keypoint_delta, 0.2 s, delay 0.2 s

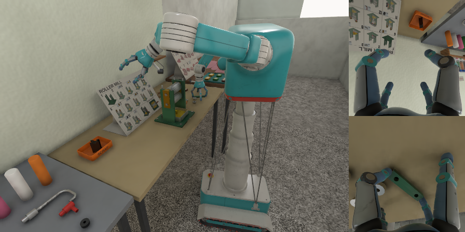R 161 606 1377, -1 100 -1, 100 1 3, 83, tips 0 -48 123, 86 0 117, 0 48 123, -88 0 115. L -212 237 845, -77 63 7, 37 54 -76, 96, tips 0 55 123, 55 0 123, 0 -55 123, -55 0 123. Base. Camera 619, -3 49 87, 100 6 0

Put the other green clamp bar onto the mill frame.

R501488501514501500484501499t500509499i495500502m500486499r503500502 L500500500501503497498498504t500501500i500500500r499500500 B500500500
